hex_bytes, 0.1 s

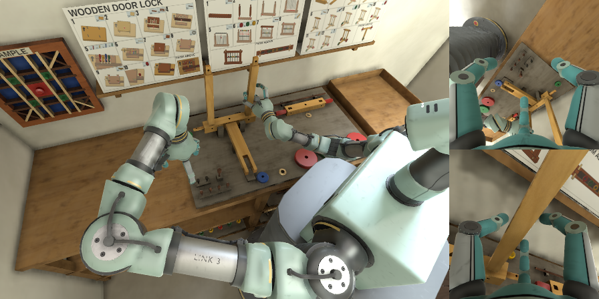R 145 723 815, -33 0 94, 94 1 33, 60, tips 0 -38 146, 33 19 146, -32 19 146. L -117 611 355, 0 100 0, -100 0 4, 100, tips 0 58 147, 50 -29 147, -50 -29 147. Base. Camera 1780, 1 83 56, 100 -2 0

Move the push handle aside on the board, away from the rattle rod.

8018017A18008008009498008008008008008008008008008008008008008008004B0800800800800800800800800800800800800
